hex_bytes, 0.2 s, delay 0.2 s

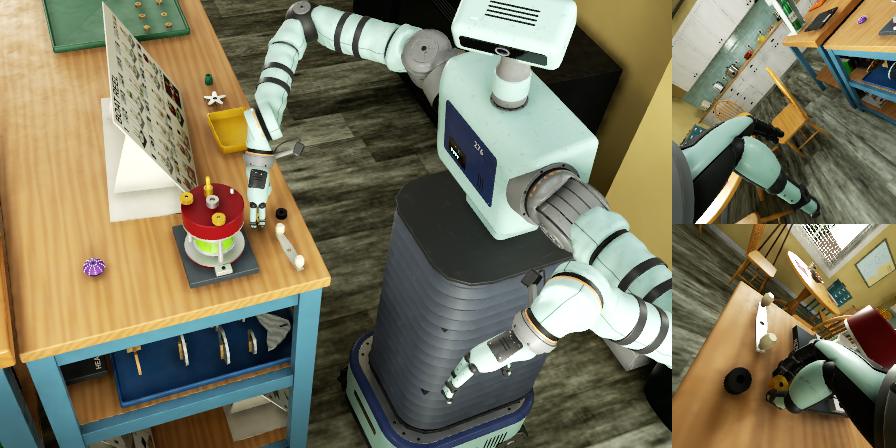R -72 1175 1112, 0 100 0, -13 0 -99, 16, tips 13 25 104, 20 52 105, 5 55 105. L 278 940 585, 0 100 0, 92 0 39, 81, tips 13 10 103, 18 -89 104, 3 -90 105. Base. Camera 1188, 6 73 68, 100 -8 0

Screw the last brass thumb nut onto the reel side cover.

7F48135F48027FF6E4FBA8008008008077F27FE800800800800800800800800800000800800800800800800800800800800800800
